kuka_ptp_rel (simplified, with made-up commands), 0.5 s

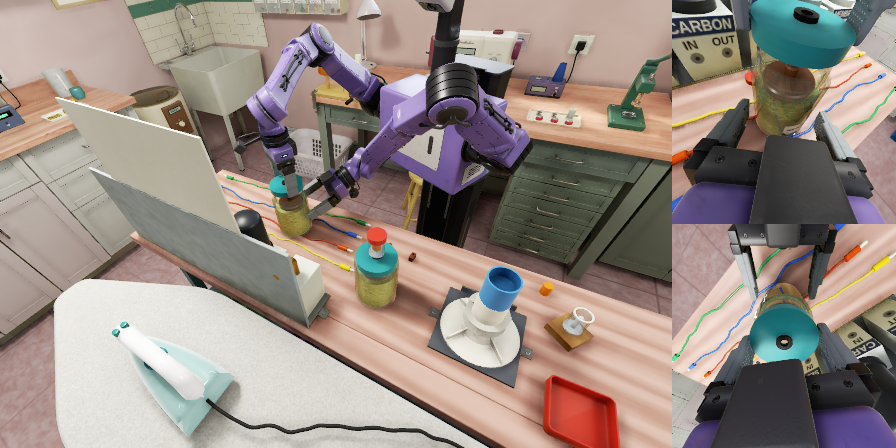R joints 139 13 45 79 -8 -94 -105, 540 -87 1023, 0 1 -100, 12 99 1, 90. L joints 136 -3 51 121 -121 -70 155, 494 -73 929, 87 -26 -42, -29 -96 0, 94. Torso joints 655. Camera 798 569 1508, -38 -62 -69, -81 59 -8

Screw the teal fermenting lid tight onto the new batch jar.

R: PTP_REL {A1 -0.41, A2 0.08, A3 -0.20, A4 0.75, A5 -0.85, A6 1.27, A7 -0.23}
R: GRIP(80.4)
L: PTP_REL {A1 -0.04, A2 0.01, A3 -0.02, A4 -0.05, A5 -0.04, A6 0.05, A7 -0.04}
